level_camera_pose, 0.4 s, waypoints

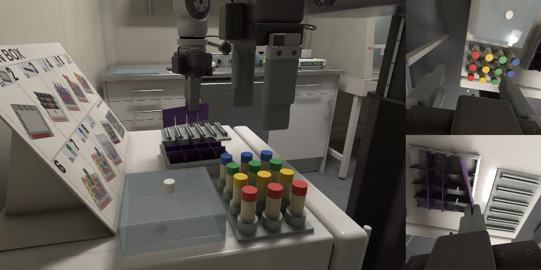R -26 154 635, -1 100 0, -57 -1 82, 1. L 66 80 322, 0 100 0, -20 0 98, 94. Base. Camera 276, 0 34 94, 100 0 0
R494538409499600500443499582001 L517520330500600500480500598094 B500500500

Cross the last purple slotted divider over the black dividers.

R497544400499600500475500597000
